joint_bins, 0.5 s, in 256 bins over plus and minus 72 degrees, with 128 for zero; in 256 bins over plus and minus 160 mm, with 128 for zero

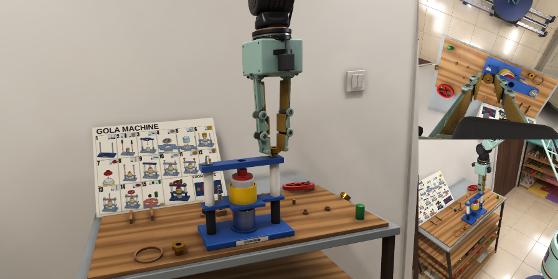R joints 14 34 103 0 43 165, 764 -188 1118, 0 0 -100, -2 100 0, 40. Torso joints 234. Base. Camera 144 268 1270, 90 -41 -18, -42 -90 -6

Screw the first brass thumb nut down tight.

128 128 128 128 128 61 58 128 128 128 128
